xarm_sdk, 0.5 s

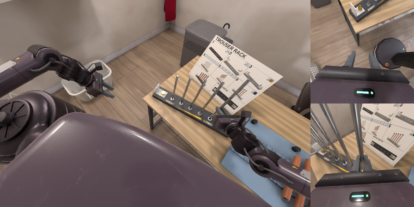R 517 -105 157, 78 45 -43, 50 -87 0, 11. L 301 415 191, 35 -36 -87, -71 -71 1, 41. Base. Head 31 60. Camera 110 35 697, 43 26 -87, 51 -86 0
right.set_servo_cartesian([517.3, -105.0, 157.0, -179.8, -64.2, 29.8])
right.set_gripper_position(84)
left.set_servo_cartesian([300.9, 414.7, 190.5, 179.7, -29.9, -44.8])
left.set_gripper_position(316)
base.move(0.0, 0.0, 0.0)
head.move(30.9, 60.0)

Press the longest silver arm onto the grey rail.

right.set_servo_cartesian([518.0, -105.4, 151.0, -179.8, -64.6, 29.8])
right.set_gripper_position(0)
left.set_servo_cartesian([300.9, 414.8, 190.4, 179.7, -29.9, -44.8])
base.move(-0.1, 0.0, 0.0)
